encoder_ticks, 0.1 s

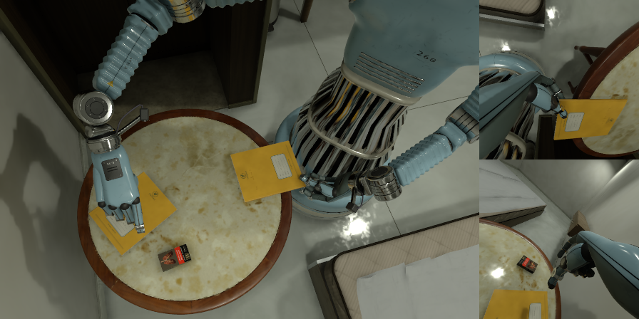R joints 56 72 -52 62 -46 47 107, 651 -350 703, 3 -1 -100, 67 74 1, 37, tips 16 47 128, 16 131 128, 7 69 82, -9 63 71, -20 61 62. L joints -1 13 -25 106 40 -71 111, 312 -48 505, 2 -100 -7, 0 -7 100, 22, tips 16 -70 128, 25 -108 127, 6 -109 127, -11 -109 122, -28 -112 106. Torso joints 227. Camera 757 -65 1501, -38 -17 -91, -49 87 4
2681,2871,1454,2754,1528,2582,3261,37,16,47,128,16,131,128,7,69,82,-9,63,71,-20,61,62,2036,2198,1762,3260,2504,1244,3313,22,16,-70,128,25,-108,127,6,-109,127,-11,-109,122,-28,-112,106,227

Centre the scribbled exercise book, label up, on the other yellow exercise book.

2681,2871,1454,2754,1528,2582,3261,36,16,47,128,16,131,127,7,69,81,-10,63,71,-20,61,62,2048,2184,1755,3249,2489,1243,3323,21,16,-70,128,25,-108,127,6,-109,127,-11,-109,122,-28,-112,106,227
